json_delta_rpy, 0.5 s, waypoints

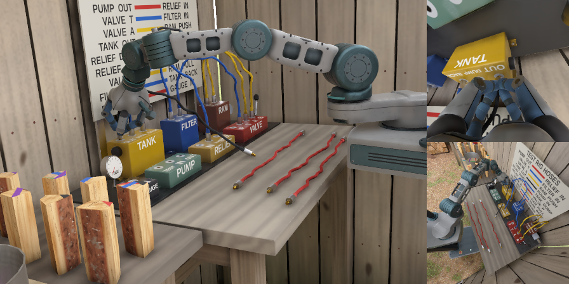R 720 415 149, 57 -14 -81, 68 63 37, 2, tips 0 -5 156, 10 0 158, 0 16 156, -15 0 156. Base. Camera -335 1281 445, 62 -74 -26, -78 -63 -7

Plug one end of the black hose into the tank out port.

{"arm": {"position": {"x": -2.2, "y": 0.2, "z": -24.2}, "rotation": {"roll": 0.0, "pitch": 0.3, "yaw": 0.1}, "grip": 0.00, "thumb": {"thumb_x": 0.0, "thumb_y": 31.0, "thumb_z": -25.3}, "index": {"index_x": -46.0, "index_y": 0.0, "index_z": -45.0}, "middle": {"middle_x": 0.0, "middle_y": -43.0, "middle_z": -36.6}, "ring": {"ring_x": 42.3, "ring_y": 0.0, "ring_z": -37.6}}, "base": {"forward": 0.1, "left": 0.0, "turn_left": 0.0}}
